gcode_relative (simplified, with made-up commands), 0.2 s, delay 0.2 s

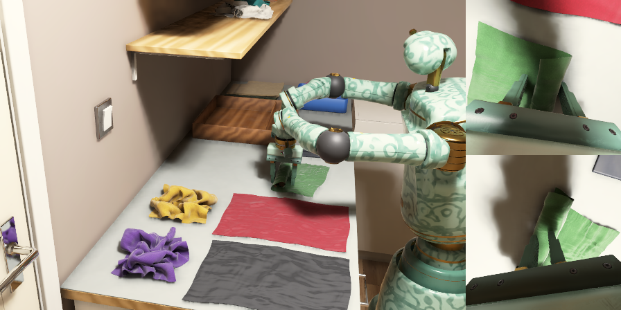R 562 -53 46, 1 0 -100, -86 -51 -1, 19. L 560 73 15, -1 1 -100, 100 -5 -1, 56. Base. Camera 466 1579 740, 16 -91 -39, -98 -19 3

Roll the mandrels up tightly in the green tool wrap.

T1 G91 G1 X-2.3 Y-0.3 Z0.5
